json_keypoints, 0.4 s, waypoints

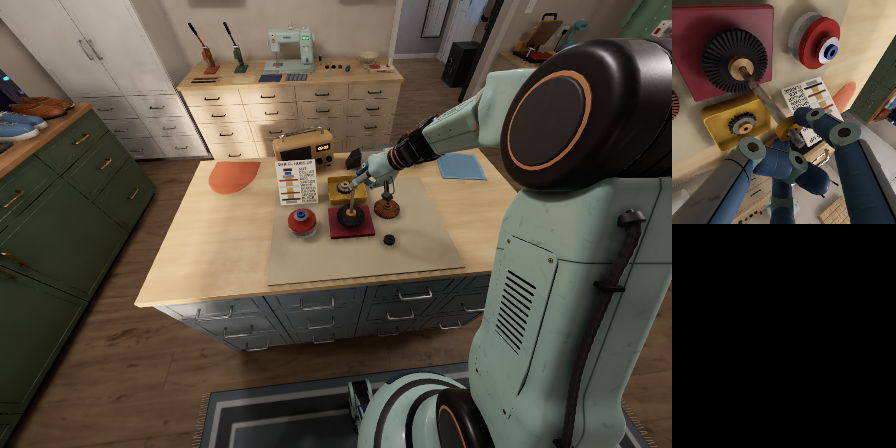R 564 78 204, 32 54 -78, 40 67 63, 31, tips 0 29 102, 19 8 151, -20 8 151. Base. Head -6 51. Camera 46 202 667, 62 -7 -78, -11 -99 0
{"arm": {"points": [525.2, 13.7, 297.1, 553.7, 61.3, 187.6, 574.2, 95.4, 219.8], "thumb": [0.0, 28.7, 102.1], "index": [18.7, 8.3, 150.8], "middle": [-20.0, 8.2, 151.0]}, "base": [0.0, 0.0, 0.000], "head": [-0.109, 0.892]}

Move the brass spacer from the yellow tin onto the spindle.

{"arm": {"points": [524.3, 13.0, 231.9, 555.8, 65.5, 127.0, 570.5, 89.9, 150.1], "thumb": [0.0, 28.6, 102.1], "index": [7.8, 5.8, 147.3], "middle": [-10.3, 6.5, 147.8]}, "base": [-0.2, -0.1, 0.000]}
